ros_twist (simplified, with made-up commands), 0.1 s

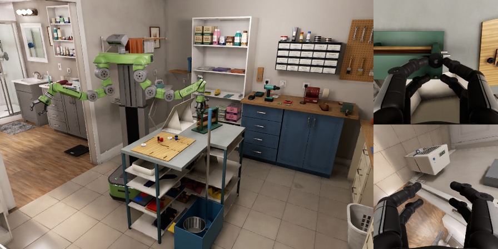R 547 -553 265, 56 -43 -70, 56 -43 71, 53, tips 19 -34 146, 18 35 146, -18 35 146, -18 -34 146. L -21 728 207, 0 -1 -100, 88 -47 0, 24, tips 19 20 147, 18 -20 147, -18 -18 145, -18 17 146. Base. Camera 2126 1155 896, -91 -24 -35, -25 97 1

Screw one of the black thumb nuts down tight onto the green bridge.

right_twist: {linear: {x: 0.000, y: 0.000, z: 0.000}, angular: {x: 0.00, y: 0.00, z: 0.00}}
right_gripper: {position: 0.053}
right_thumb: {thumb_x: 0.000, thumb_y: 0.000, thumb_z: 0.000}
right_index: {index_x: 0.000, index_y: 0.000, index_z: 0.000}
right_middle: {middle_x: 0.000, middle_y: 0.000, middle_z: 0.000}
right_ring: {ring_x: 0.000, ring_y: 0.000, ring_z: 0.000}
left_twist: {linear: {x: -0.014, y: 0.012, z: -0.002}, angular: {x: 0.00, y: -0.04, z: -1.04}}
left_gripper: {position: 0.007}
left_thumb: {thumb_x: 0.000, thumb_y: -0.034, thumb_z: -0.014}
left_index: {index_x: 0.000, index_y: 0.046, index_z: -0.024}
left_middle: {middle_x: 0.000, middle_y: 0.041, middle_z: -0.022}
left_ring: {ring_x: 0.000, ring_y: -0.043, ring_z: -0.019}
cmd_vel: {linear: {x: 0.000, y: 0.000}, angular: {z: 0.00}}
